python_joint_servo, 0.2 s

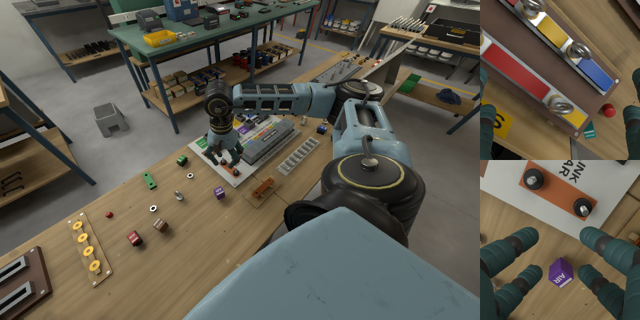R joints 68 71 -71 120 -97 91 17, 407 -283 990, 0 0 -100, -87 -50 0, 32, tips 19 -24 131, 19 24 131, -19 24 131, -19 -24 131. L joints 132 99 -116 126 -86 106 -19, 336 398 1083, 0 0 -100, 68 -73 0, 112, tips 19 66 131, 19 -66 131, -19 -66 131, -19 66 131. Torso joints 753. Base. Head -45 51. Camera 107 -54 1448, 45 -44 -78, -70 -71 0
right.servo_j([1.186, 1.244, -1.248, 2.089, -1.696, 1.595, 0.300])
right.gripper.move(0.032)
right.move_thumb(0.019, -0.024, 0.131)
right.move_index(0.019, 0.024, 0.131)
right.move_middle(-0.019, 0.024, 0.131)
right.move_ring(-0.019, -0.024, 0.131)
left.servo_j([2.299, 1.734, -2.029, 2.191, -1.505, 1.849, -0.326])
left.gripper.move(0.112)
left.move_thumb(0.019, 0.066, 0.131)
left.move_index(0.019, -0.066, 0.131)
left.move_middle(-0.019, -0.066, 0.131)
left.move_ring(-0.019, 0.066, 0.131)
torso.move(0.753)
base.move(0.000, 0.000, 0.000)
head.move(-0.780, 0.887)

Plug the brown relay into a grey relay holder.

right.servo_j([1.207, 1.002, -1.271, 2.099, -1.737, 1.654, 0.363])
right.gripper.move(0.033)
right.move_index(0.019, 0.025, 0.131)
right.move_middle(-0.019, 0.025, 0.131)
right.move_ring(-0.019, -0.025, 0.131)
left.servo_j([2.299, 1.735, -2.028, 2.191, -1.505, 1.849, -0.327])
